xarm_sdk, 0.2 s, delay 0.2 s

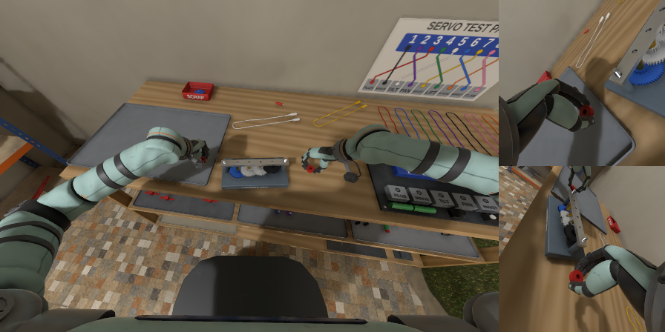R 451 -202 82, 0 -1 -100, 62 78 -1, 18, tips 13 24 104, 20 55 105, 5 54 105. L 486 170 78, 0 0 -100, -98 22 0, 19, tips 12 -23 104, 20 -53 105, 5 -56 105. Base. Head 1 48. Camera 139 1 549, 56 1 -83, 1 -100 0
right.set_servo_cartesian([450.8, -202.0, 81.5, -179.5, 0.1, 141.4])
right.set_gripper_position(195)
right.move_thumb(13.3, 23.8, 104.2)
right.move_index(20.1, 55.3, 105.2)
right.move_middle(5.3, 54.5, 105.3)
left.set_servo_cartesian([485.7, 170.4, 77.6, -179.9, -0.1, -102.7])
left.set_gripper_position(195)
left.move_thumb(12.1, -23.2, 104.3)
left.move_index(20.3, -53.0, 105.4)
left.move_middle(4.7, -55.5, 104.8)
base.move(0.0, 0.0, 0.0)
head.move(0.8, 48.0)

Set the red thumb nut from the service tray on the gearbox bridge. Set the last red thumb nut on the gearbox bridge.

right.set_servo_cartesian([471.1, -138.2, 126.0, -179.7, 0.2, 185.9])
right.set_gripper_position(33)
right.move_thumb(14.3, 41.8, 98.2)
right.move_index(19.0, 47.4, 102.2)
right.move_middle(5.2, 45.5, 101.3)
left.set_servo_cartesian([472.0, 109.0, 124.4, -180.2, -0.3, -78.1])
left.set_gripper_position(31)
left.move_thumb(14.1, -41.2, 98.3)
left.move_index(18.3, -43.0, 102.4)
left.move_middle(4.7, -47.5, 101.8)
base.move(0.0, -0.1, 0.0)
